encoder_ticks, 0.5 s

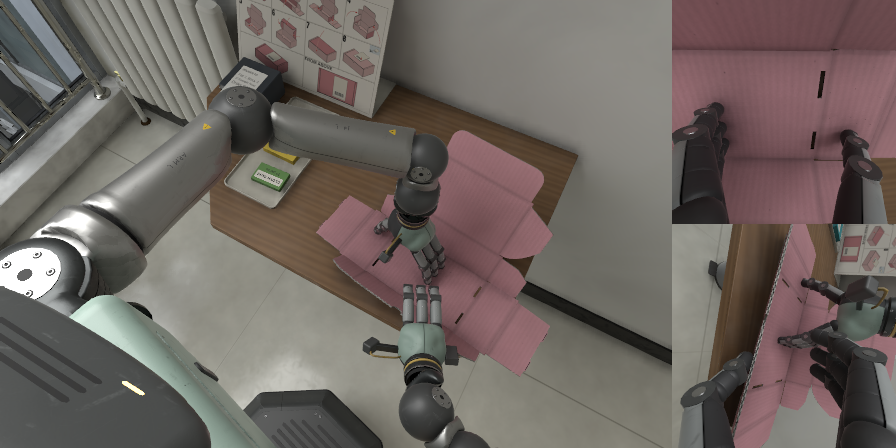R joints 60 47 -115 131 23 -51 59, 446 -18 78, 65 50 -57, 45 35 82, 65, tips 0 -45 145, 23 38 147, 0 38 147, -23 38 147. L joints 78 19 -95 79 -79 -9 60, 549 88 18, 0 0 -100, -1 100 0, 126, tips 0 76 145, 23 -75 146, 0 -74 147, -23 -74 146. Torso joints 743. Base. Camera 185 -116 913, 31 35 -88, 68 -73 -6
2736,2586,743,3541,2306,1464,2720,65,0,-45,145,23,38,147,0,38,147,-23,38,147,2938,2268,967,2951,1148,1944,2731,126,0,76,145,23,-75,146,0,-74,147,-23,-74,146,743,0,0,2048

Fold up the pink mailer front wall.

2802,2566,804,3455,2112,1520,2904,55,0,-36,145,23,38,147,0,38,147,-23,38,147,2934,2262,959,2947,1147,1938,2729,118,0,75,145,23,-72,147,0,-71,148,-23,-73,147,742,0,0,2048
